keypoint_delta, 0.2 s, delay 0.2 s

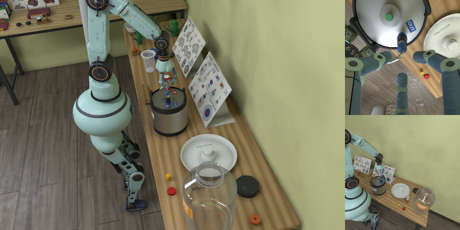R -96 1079 1437, 1 100 0, 56 0 -83, 39, tips 0 -28 147, 24 14 146, -23 13 147. Base. Camera 1460, -4 67 74, 100 6 0

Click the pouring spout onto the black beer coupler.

R499451500493500508505500490t500495500i505503500m496502500
